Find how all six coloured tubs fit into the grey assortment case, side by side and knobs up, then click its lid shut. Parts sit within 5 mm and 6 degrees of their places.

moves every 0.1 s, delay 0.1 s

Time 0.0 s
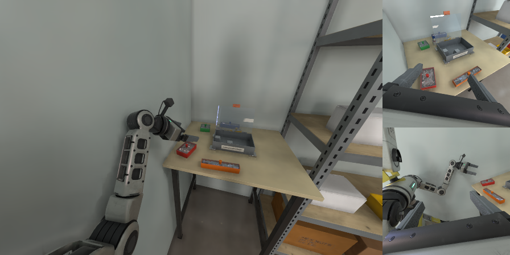C527 R580538272406514531533513594110e616574199 L499566367563550560562516423110e458590283 E504527

hold
Re499503503
Re498508507
Re497511510
R499500501500500500460e497510511 L500501499500500500460
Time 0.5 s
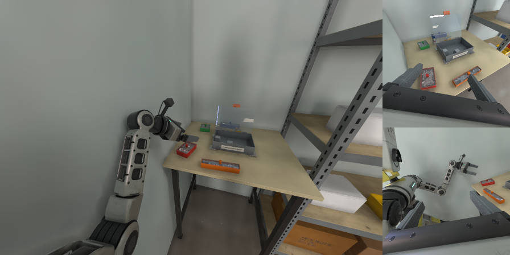C527 R580538272406514531533513594110e616575201 L499566367563550560562516423110e458590283 E504527

R492499512500500501460e501503512 L499513492498500502460
R483499526499500503460 L498529483495499504460
R475501537499501504462 L497541475492498506461
R472505542499503505500 L497546469491499506500
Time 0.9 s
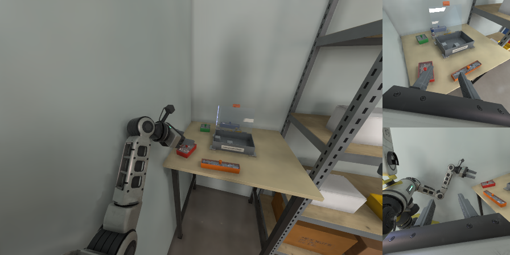C527 R575538279406511531532515594041e617577206 L499574362560555558562514423047e457593280 E504527

R472511544499506504500 L497547466491500506500
R473517545498509504500 L498546463490500506500
R476524543499512503500e504494508 L499543461490500505500e494518467
R481531541499515502500 L498542459490500504500e493517465
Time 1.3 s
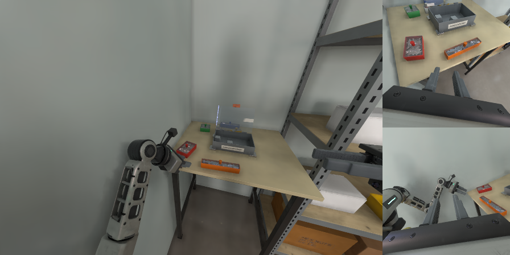C527 R563543298408506539539519590032e620573212 L497594347554568550562509422032e456602267 E504527

R487538538500517501500 L498540457489500503500e493515465
R492541534500519499500 L499538455489500503500e490513465
R498543528500519498500 L499535454488500502500e490510464
R501543522501519497500 L498533452488500501500e491508463
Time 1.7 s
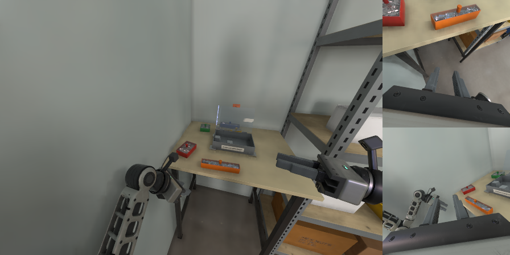C527 R558560314420506560560519578032e620574213 L496611328550577539562500421032e452609251 E504527

R504544517501520496500 L498532451487500501500e488506464
R505543513501519496500e504491492 L498530450487499501500e489504464
R504537508501517496500e511480499 L498524454487499500500
R503532504500515496500 L498520459488499499500e492500470
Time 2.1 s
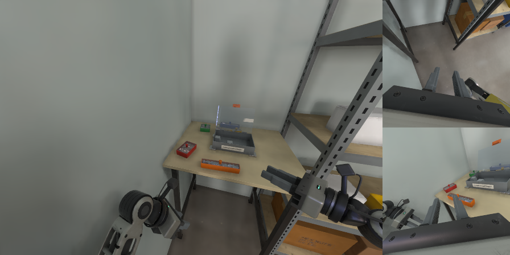C527 R560578321440509579580514559032e619574210 L495624307548584525563487423032e447612235 E504527

R501528501500513496500 L498518461489498499500e491499472
R502530499500514495500 L498518458488497499500e493497468
R504533497499516495500 L498517454486497498500e491495467
R499535494497517495500 L496517450484496497500e490492464
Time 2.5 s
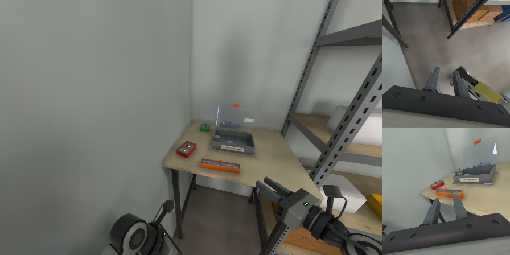C527 R560590321458512590591509541032e626562217 L494632289549586511565472429032e444611221 E504527

R493535491496517494500 L495517448483495497500e488489463
R487534488495517494500 L495516449483494497500e489487463
R483531486494517494500 L494514452483493497500e493485464
R476526484492516495500 L494511461485492497500e498486469
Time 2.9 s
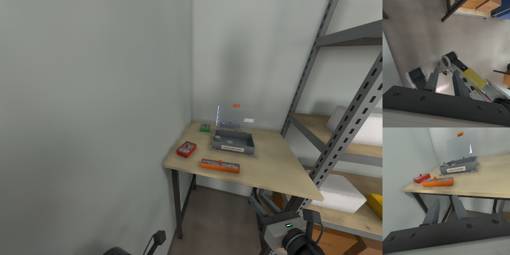C527 R556605317484520597599503516032e620575218 L491639267553585494569454444032e439607206 E504527

R470521482490516496500 L495507471489493498500
R465515481488515497500 L497504483494496499500
R461508481487513498500
R459501483485511500500
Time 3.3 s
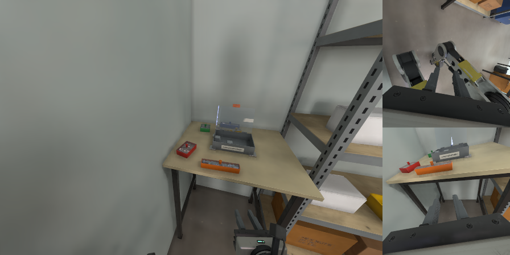C527 R543613309507535593600498493032e603595218 L489642256555582487572445457032e438601195 E504527

R459494484485509502500e439531515
R464489487486507504500e451519526
R472489490489505504500e463510528
R484492495493503502500
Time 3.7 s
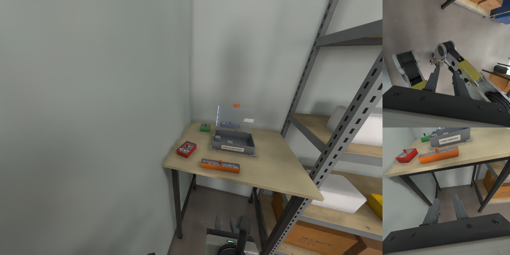C527 R526610303516554583598499482032e578608225 L489642256555582487572445457032e438601195 E504527

R494497498
hold
hold
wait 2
R500498500e502496500 L500497500e499497501
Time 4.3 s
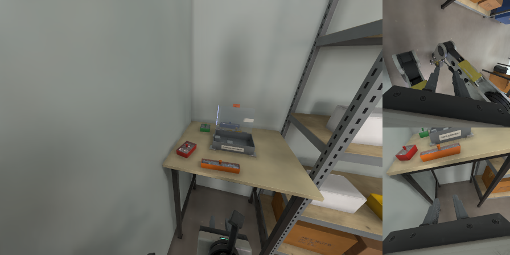C527 R523609302517557580598500480032e572610230 L489642256555582487572445457032e438601195 E504527

R500491500e502490500 L500491500e499491501
R500484501e501483499 L500484500e500484501
R500477500e500480500 L500478499e501480501
R500473500e498479502 L500473500e501480501
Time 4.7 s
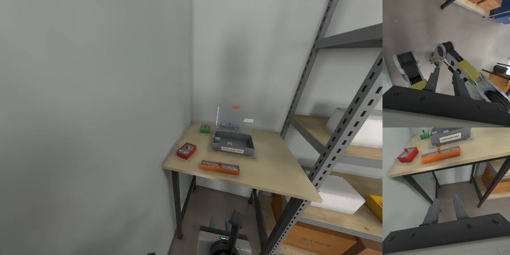C527 R523609302517557580598500480032e572610230 L489642256555582487571445457032e438601195 E504527

R500475500e499479501 L500475500e501480501
R500479500e500479500 L501479500e501480501
R500481500e501479499 L500481499e500480501
R500480500e501479500 L500479500e500480501
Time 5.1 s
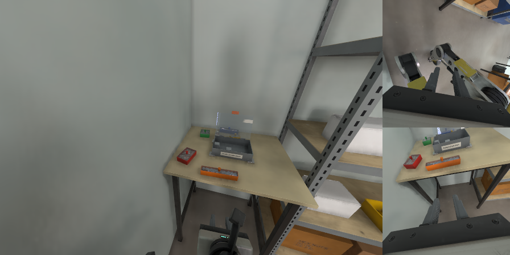C527 R523607302517557580598500480032e572610231 L490640256555582487572445457032e438602195 E504527

R500479500e501479500 L500479500e500480501
R500479500e501479499 L500480500e501480501
R500480500e501479499 L500480500e500480501
R500481500e501479498 L500481500e500480501
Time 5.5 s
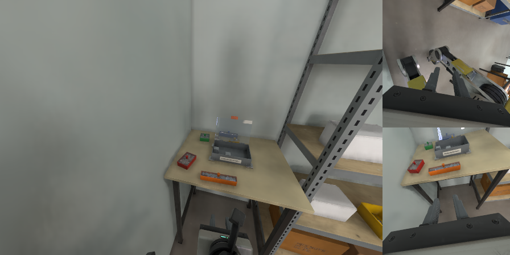C527 R523607302517557580598500480032e572610231 L490640256555582487571445457032e438601195 E504527

R500486500e503479497 L500486500e500480500
R500493500e503487497 L500493500e500487500
hold
hold
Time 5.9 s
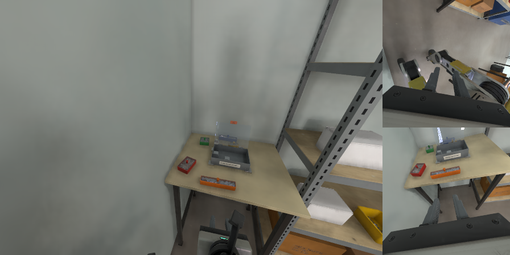C527 R523609302517557580598500480032e572610230 L490642256555582487571445457032e438601195 E504527

hold
hold
hold
Re504498505
Re507497511
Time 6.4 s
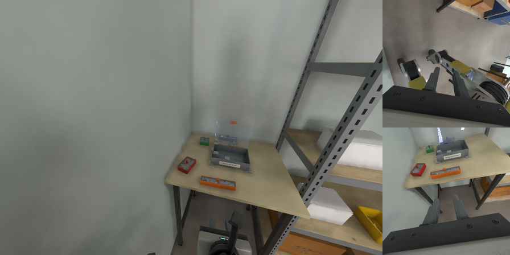C527 R523609302517557580598500480032e572610230 L490642256555582487572445457032e438601195 E504527

hold
hold
hold
B500500498
B500500487
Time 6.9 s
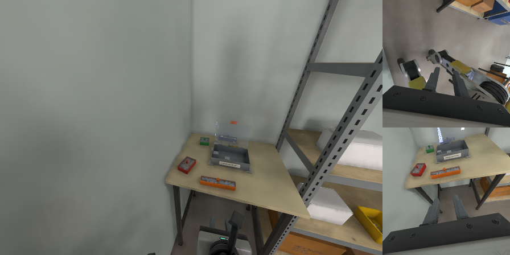C527 R523609302517557580598500480032e574609233 L490642256555582487572445457032e438601195 E504527

B500500470
R501500500 B500500453
B500500442
R501500500 L500500500499501500500 B500500439
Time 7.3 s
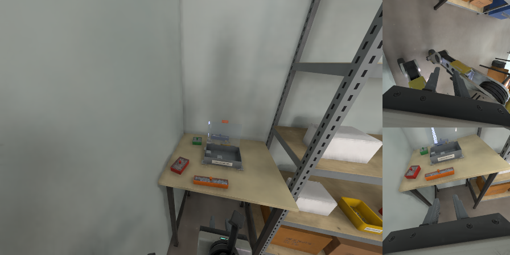C527 R523609302517557580598500480032e574609233 L490642256555582487571445457032e438601195 E504527

B500500443
L500500500500500500500 B500500454
B500500471
B501500488
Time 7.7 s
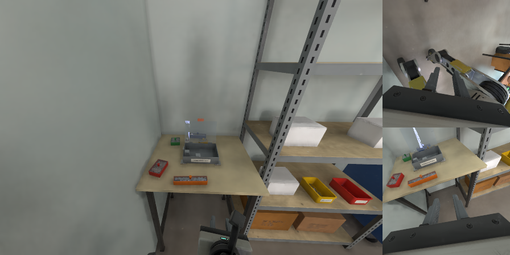C527 R524609302517557580598500480032e574609232 L489642256555582486571445457032e438602195 E504527

R499500500 B505500492
B512500483
B520499469
B528499456
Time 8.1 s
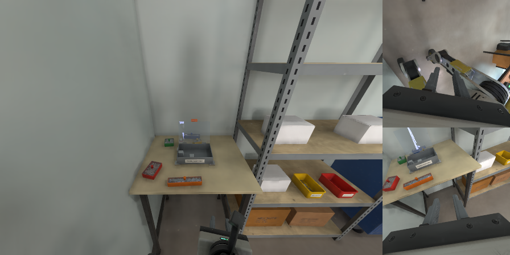C527 R524609302517557580598500480032e574609233 L490642257555582487571445456032e438602195 E504527

B534498446
B540498438
R501500500 B544497431
B547497426
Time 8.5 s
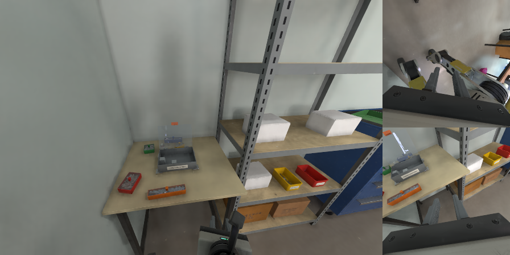C527 R524609302517557580598500480032e574609233 L490642257555582487571445457032e438602195 E504527

B548497423
B548497422
B548496424
B546496427
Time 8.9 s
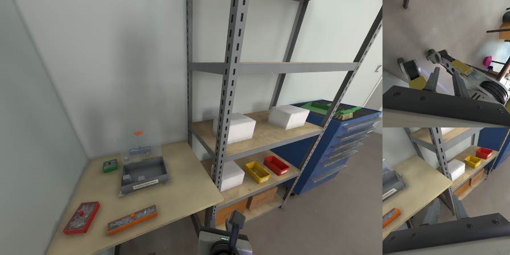C527 R524609302517557580598500480032e574609232 L490642256555582486571445457032e438602195 E504527

B543497432
B539498439
L500500499 B533499448
R500500500 B526499458
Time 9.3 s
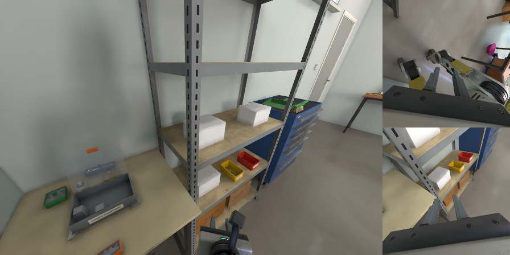C527 R524609302517557580598500480032e574609232 L490642256555582486571445457032e438602195 E504527

B519499469
B512500480
hold
B500500504
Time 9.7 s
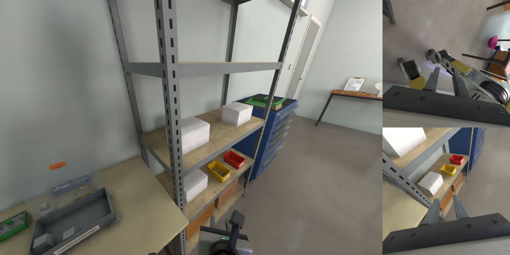C527 R524609302517557580598500480032e574609232 L490642256555582486571445457032e438602195 E504527

R499499499 B499500513
R499500500 B500500521
B501500528
L499500500 B501500535
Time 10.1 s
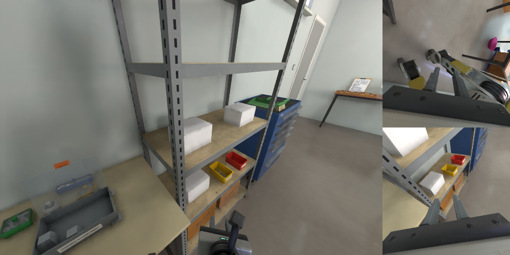C527 R523609302517557580598500480032e574609233 L490642256555582486571445457032e438602195 E504527

B500500542
R499500500500499500500 B500500550
B500500556
B500500562
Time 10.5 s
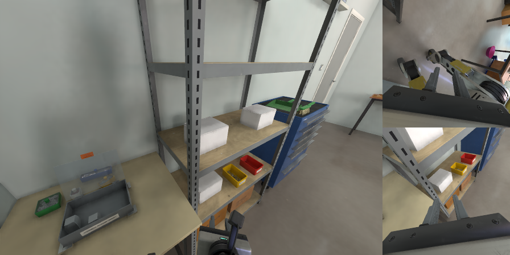C527 R523609302516557580598500480032e574609233 L489642256555582486571445457032e438602195 E504527

L500500500500499500500 B500500567
R500500500 B500500571
B500500575
B500500579
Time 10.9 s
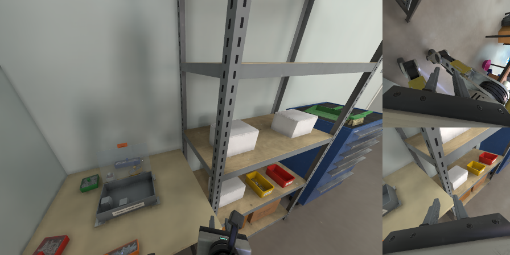C527 R523609302516557580598500481032e574609233 L489642256555582487572445457032e438601195 E504527

B500500581
B500500583
B500500584
B500500584
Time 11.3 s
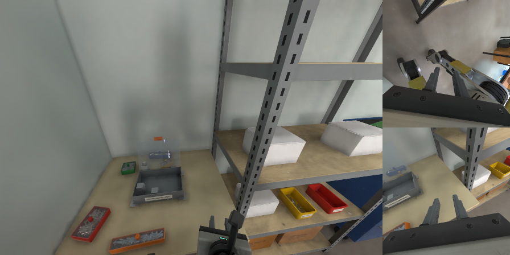C527 R523609302516557580598500481032e574609233 L489642256555582487572445457032e438601194 E504527

B500500583
B500500581
B500500579
B500500576
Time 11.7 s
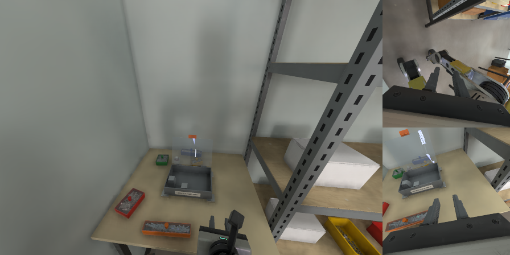C527 R523609302516557580598500481032e574609233 L489642256555582487572445457032e438601194 E504527

B500500573
B500500568
B500500563
B500500557
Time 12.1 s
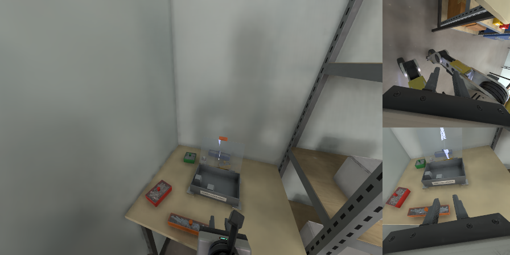C527 R523609302516557580598500481032e574609233 L489642256555582487572445457032e438601194 E504527

B500500551
B500500544
B500500537
R501500500 B500500530
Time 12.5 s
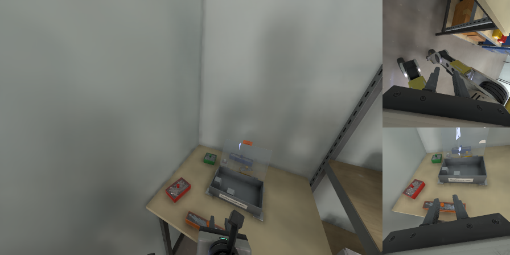C527 R523609302516557580598500481032e574609233 L489642256555582487572445457032e438601194 E504527

B500500522
B500500514
L501500500500501500500
hold
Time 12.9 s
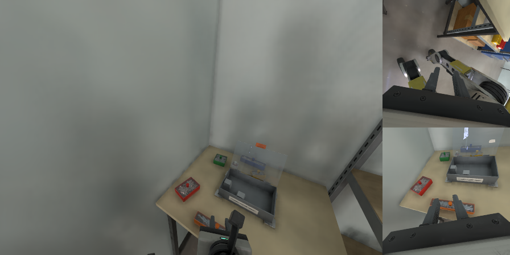C527 R523609302516557580598500481032e574609233 L489642256555582487572445457032e438601195 E504527

L500500500
hold
hold
E493507
E473529
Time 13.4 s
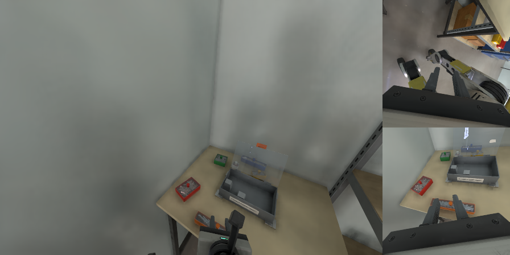C527 R523609302516557580598500481032e574609233 L490642256555582487571445457032e438602195 E504527

E445558
E425579
E423581
E442561
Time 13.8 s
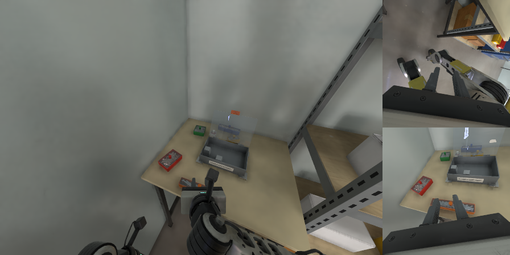C541 R505603307498557582600500503032e571603251 L483636255557582499579445474032e446596184 E491541

hold
hold
hold
hold
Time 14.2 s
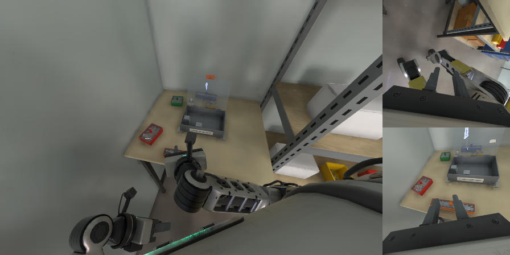C550 R493600309485557581598500518032e566599263 L479632254556582508582445486032e454592178 E482550

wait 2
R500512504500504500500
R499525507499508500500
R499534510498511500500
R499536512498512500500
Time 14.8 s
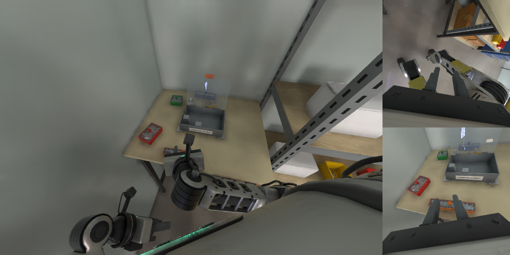C550 R493605311490558581599500513032e565600262 L479632254556582508582445486032e454592178 E482550

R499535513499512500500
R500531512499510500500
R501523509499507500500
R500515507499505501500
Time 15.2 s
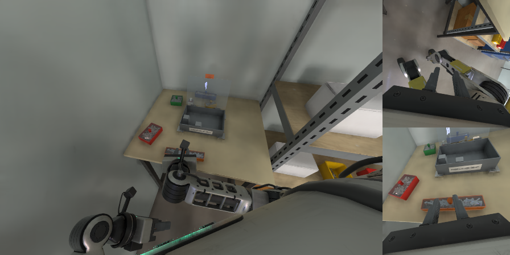C550 R493620316504559580600500496032e560601260 L479632254556582508582445486032e454592178 E482550

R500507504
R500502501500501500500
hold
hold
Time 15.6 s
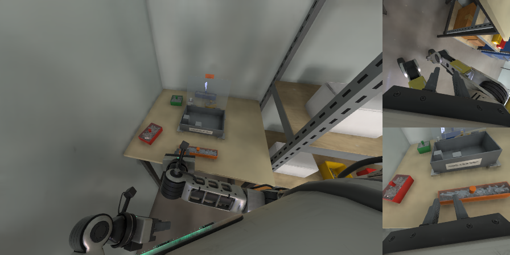C550 R493624318507560580600500491032e559601260 L479632254556582508582445486032e454592178 E482550

R512494497
R526489494500501500500
R537490492
R540493493500502500500
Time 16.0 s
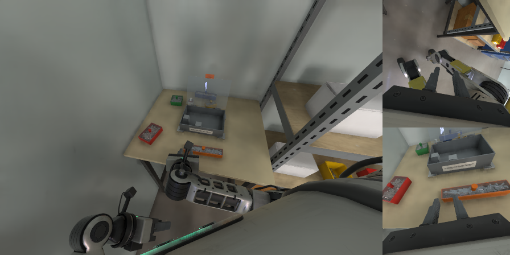C550 R498621317508560580600500490032e564601259 L479632254556582508582445486032e454592178 E482550

R534500504
R524507516500502500500
R513510519
R505509515499501499500
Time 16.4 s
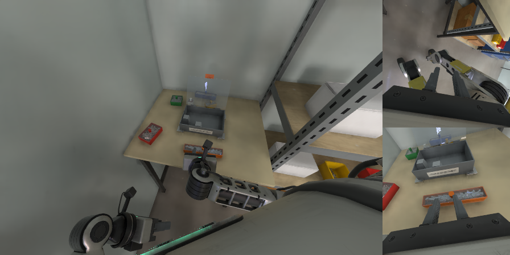C550 R512621318509560579599500488032e577597258 L479632254556582508582445486032e454592178 E482550

R501505509
R500502503
hold
hold
